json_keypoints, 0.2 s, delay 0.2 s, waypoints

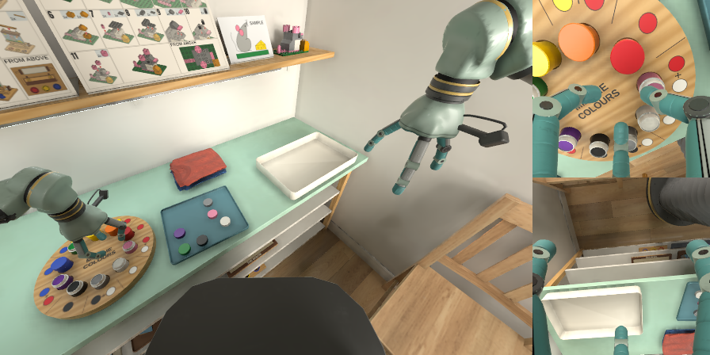R 423 -305 1114, 0 0 -100, 0 100 0, 142, tips 0 -82 147, 71 41 147, -71 41 147. L 377 470 859, 0 0 -100, 48 -88 0, 48, tips 0 32 146, 28 -17 147, -27 -16 147. Base. Camera 107 0 1381, 72 -1 -69, -1 -100 0
{"right": {"points": [423.4, -305.2, 1233.7, 423.1, -386.2, 1113.7, 423.1, -224.1, 1113.8], "thumb": [0.0, -81.8, 146.7], "index": [70.7, 40.8, 146.7], "middle": [-70.7, 40.8, 146.7]}, "left": {"points": [376.8, 469.3, 979.0, 393.2, 439.7, 858.9, 360.5, 499.6, 859.1], "thumb": [0.0, 31.8, 146.4], "index": [28.5, -16.6, 146.6], "middle": [-27.4, -16.0, 146.7]}, "base": [0.0, 0.0, 0.000]}

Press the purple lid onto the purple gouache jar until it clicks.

{"right": {"points": [423.2, -304.9, 1234.1, 423.1, -385.8, 1114.0, 423.1, -223.7, 1114.2]}, "left": {"points": [415.9, 359.5, 979.0, 430.8, 331.8, 859.0, 400.5, 386.7, 859.0], "thumb": [0.0, 30.2, 146.5], "index": [26.0, -15.4, 146.1], "middle": [-26.6, -15.7, 146.2]}, "base": [-0.2, 0.5, 0.000]}
